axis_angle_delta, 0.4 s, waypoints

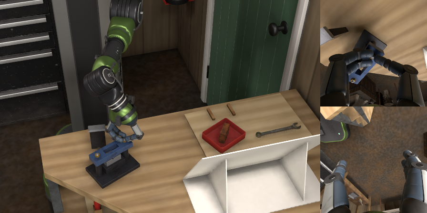R 661 -198 184, 0 0 -100, 100 0 0, 126, tips 0 -75 146, 12 74 147, -12 74 147. L 543 244 102, 0 0 -100, 30 95 0, 1, tips 0 9 129, 12 -9 131, -12 -9 131. Base. Camera 1667 448 1285, -74 -6 -67, -8 100 0

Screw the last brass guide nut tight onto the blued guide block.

right position: -0.1 0.0 0.0
left position: 0.0 0.0 -0.4; gripper: 0.0; thumb: 0.0 -0.5 -0.3; index: 0.0 0.4 -0.2; middle: 0.0 0.4 -0.2
base: 0.0 0.0 0.0
